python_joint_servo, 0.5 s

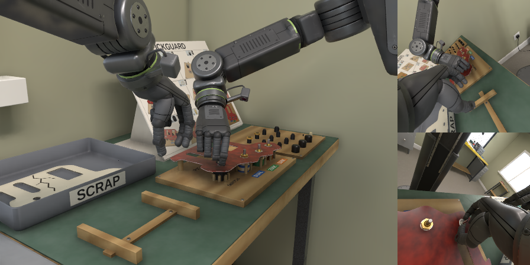R joints 77 7 -109 64 131 -71 -105, 433 42 29, -6 5 -100, -84 53 8, 6, tips 15 26 90, 15 53 90, 6 36 61, -8 33 54, -18 33 49. L joints 81 73 -103 129 83 -39 -14, 384 180 108, 0 0 -100, -38 92 0, 40, tips 13 -13 104, 20 -66 105, 6 -65 105, -8 -34 56, -18 -33 50. Torso joints 797. Base. Camera -68 461 273, 78 -57 -26, -59 -81 1
right.servo_j([1.345, 0.131, -1.894, 1.116, 2.288, -1.242, -1.839])
right.gripper.move(0.006)
right.move_thumb(0.015, 0.026, 0.090)
right.move_index(0.015, 0.053, 0.090)
right.move_middle(0.006, 0.036, 0.061)
right.move_ring(-0.008, 0.033, 0.054)
right.move_little(-0.018, 0.033, 0.049)
left.servo_j([1.417, 1.268, -1.805, 2.246, 1.441, -0.673, -0.246])
left.gripper.move(0.040)
left.move_thumb(0.013, -0.013, 0.104)
left.move_index(0.020, -0.066, 0.105)
left.move_middle(0.006, -0.065, 0.105)
left.move_ring(-0.008, -0.034, 0.056)
left.move_little(-0.018, -0.033, 0.050)
torso.move(0.797)
base.move(0.000, 0.000, 0.000)

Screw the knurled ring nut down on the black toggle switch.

right.servo_j([1.592, 0.318, -2.263, 1.666, 2.149, -0.222, -0.766])
right.gripper.move(0.000)
right.move_thumb(0.016, 0.034, 0.087)
right.move_index(0.016, 0.046, 0.088)
right.move_middle(0.006, 0.036, 0.056)
right.move_ring(-0.008, 0.033, 0.050)
right.move_little(-0.018, 0.033, 0.045)
left.servo_j([1.413, 1.267, -1.808, 2.241, 1.441, -0.667, -0.251])
left.gripper.move(0.039)
left.move_index(0.020, -0.065, 0.105)
left.move_middle(0.005, -0.066, 0.105)
left.move_ring(-0.009, -0.034, 0.056)
left.move_little(-0.017, -0.033, 0.050)
torso.move(0.799)
